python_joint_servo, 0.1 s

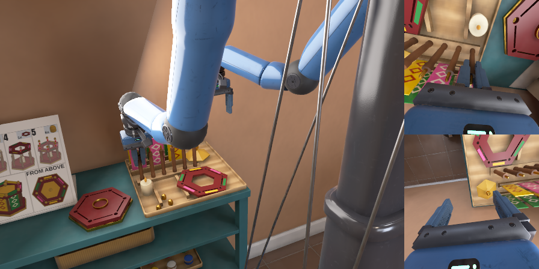R joints -22 26 78 0 -104 22, 554 -23 1004, 0 0 -100, 0 100 0, 94. L joints 9 13 77 2 -80 -12, 548 281 894, 17 -1 -98, 6 100 0, 14. Torso joints 832. Base. Camera -410 458 1450, 82 -36 -44, -42 -91 -5
right.servo_j([-0.385, 0.460, 1.354, 0.000, -1.814, 0.385])
right.gripper.move(0.094)
left.servo_j([0.156, 0.224, 1.350, 0.037, -1.404, -0.214])
left.gripper.move(0.014)
torso.move(0.832)
base.move(0.000, 0.000, 0.000)

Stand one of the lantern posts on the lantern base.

left.servo_j([0.156, 0.222, 1.377, 0.037, -1.429, -0.213])
left.gripper.move(0.000)
